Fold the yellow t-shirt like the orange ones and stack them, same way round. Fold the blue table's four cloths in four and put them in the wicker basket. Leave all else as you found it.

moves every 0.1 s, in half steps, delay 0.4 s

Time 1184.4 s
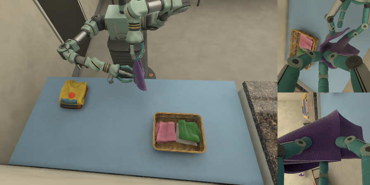C560 R472695393592534482480581555050t500467646i528516647m471517647e358678441 L481658397496588453435533569004t500508646i507494647m489493645e546616455

hold
hold
hold
hold
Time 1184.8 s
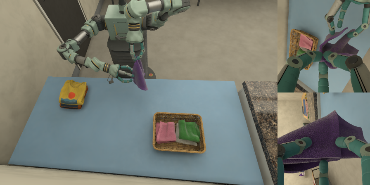C560 R472695393592534482480581555050t500467646i528516647m471517647e358678441 L481658397496588453435533569004t500508646i507494647m489493645e546616455

hold
hold
hold
hold
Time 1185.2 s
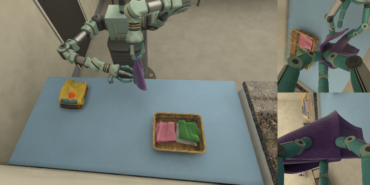C560 R472695393592534482480581555050t500467646i528516647m471517647e358678441 L481658397496588453435533569004t500508646i507494647m489493645e546616455

hold
hold
hold
hold
